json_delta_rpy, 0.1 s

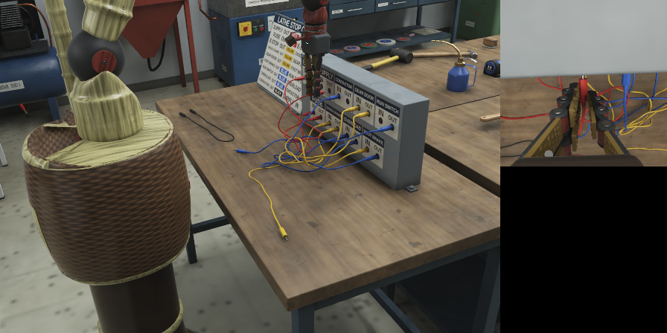R 666 110 187, -1 0 -100, -1 -100 0, 10. Base. Camera -38 -1174 716, 30 83 -47, 92 -38 -7

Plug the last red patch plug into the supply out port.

{"arm": {"position": {"x": 0.6, "y": -0.8, "z": 1.5}, "rotation": {"roll": -0.1, "pitch": -0.3, "yaw": 0.0}, "grip": 0.00}}
